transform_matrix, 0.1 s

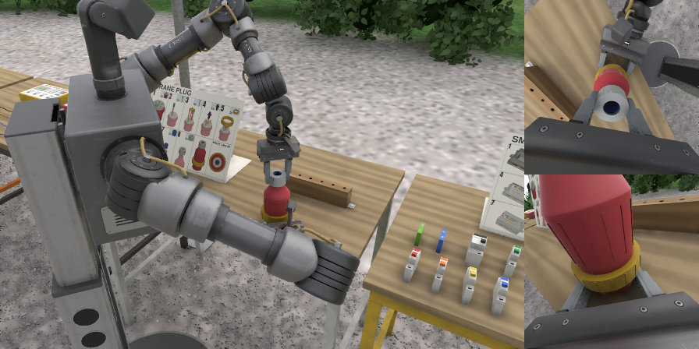R 451 -2 876, 16 91 -38, 99 -17 0, 69. L 454 10 1033, 0 0 -100, -100 8 0, 48. Base. Camera 67 -942 1684, 29 80 -53, 94 -34 0
right matrix: 0.065 0.985 0.160 0.451 0.373 -0.172 0.912 -0.002 0.926 0.000 -0.379 0.876; gripper: 0.069
left matrix: -0.084 -0.996 -0.005 0.454 -0.996 0.084 0.003 0.010 -0.003 0.005 -1.000 1.033; gripper: 0.048
base: 0.000 0.000 0.000

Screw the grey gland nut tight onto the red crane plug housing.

right matrix: 0.062 0.985 0.159 0.451 0.371 -0.171 0.913 -0.002 0.927 0.003 -0.376 0.877; gripper: 0.063
left matrix: -0.553 -0.833 -0.003 0.453 -0.833 0.553 0.005 0.011 -0.002 0.005 -1.000 1.034; gripper: 0.046
